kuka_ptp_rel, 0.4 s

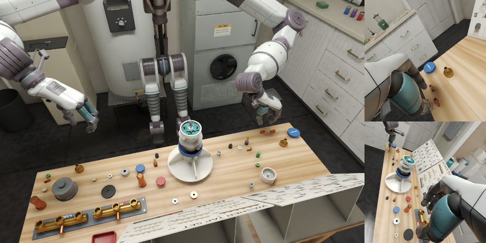R joints 41 78 -35 117 99 -60 -29, 527 -354 335, 0 1 -100, 53 85 1, 49, tips 21 23 153, 34 93 155, 9 93 155. L joints 34 61 -57 120 26 -109 133, 462 407 91, 1 4 -100, -13 -99 -4, 16, tips 22 -32 154, 23 -84 155, 9 -54 93. Torso joints 565. Camera 1079 -138 835, -68 15 -72, 23 97 -2

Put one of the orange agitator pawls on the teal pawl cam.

R: GRIP(49.5)
L: PTP_REL {A1 -2.04, A2 -2.71, A3 0.13, A4 -4.72, A5 -1.02, A6 1.27, A7 2.83}
L: GRIP(15.8)
